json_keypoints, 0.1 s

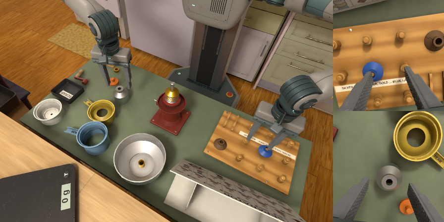R 562 -171 92, 0 0 -100, 35 -94 0, 76. L 508 399 64, 0 0 -100, 1 -100 0, 63. Base. Camera 970 275 716, -51 -28 -82, -50 87 2
{"right": {"points": [561.9, -171.6, 211.6, 545.1, -126.1, 91.7, 578.8, -216.6, 91.6]}, "left": {"points": [507.8, 398.8, 183.8, 508.2, 357.4, 63.8, 507.7, 440.0, 63.8]}, "base": [0.0, 0.0, 0.000]}

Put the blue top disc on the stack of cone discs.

{"right": {"points": [562.0, -171.8, 211.8, 545.2, -126.2, 91.9, 578.9, -216.6, 91.7]}, "left": {"points": [503.8, 435.5, 155.5, 504.3, 395.0, 35.3, 503.8, 477.6, 35.8]}, "base": [0.0, 0.1, 0.000]}
